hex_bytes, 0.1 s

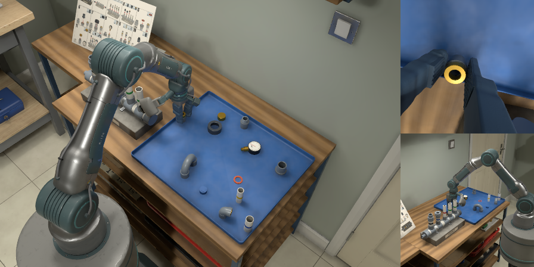R -66 1176 1026, 0 100 0, -67 0 -74, 30. Base. Camera 1209, 1 78 63, 100 -1 0

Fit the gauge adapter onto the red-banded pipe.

7EF805703800800800FF8800800800
